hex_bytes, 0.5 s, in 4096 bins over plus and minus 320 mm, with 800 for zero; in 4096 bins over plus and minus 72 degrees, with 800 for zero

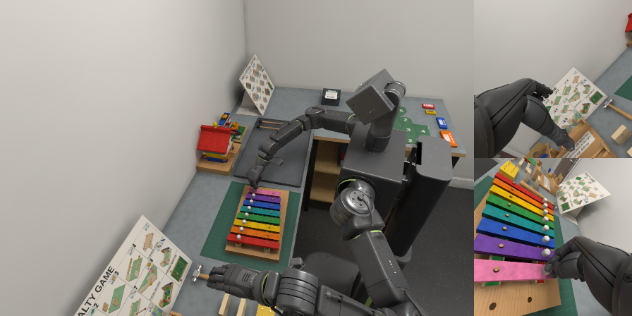R 27 970 907, 0 100 0, -73 0 -68, 0, tips 13 52 97, 18 37 101, 4 33 97, -8 36 47, -19 35 43. L -54 665 310, -31 94 16, 84 35 -43, 81, tips 13 10 103, 18 -89 104, 3 -90 105, -11 -90 102, -24 -88 86. Base. Camera 1845, -4 66 75, 100 7 0

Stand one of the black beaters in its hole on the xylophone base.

8088047DA800800800FFF7DD76988081F85382C7F884F8278018057F17FF8067F37FB804800800800800000800800800800800800800800800800800800800800800800800800
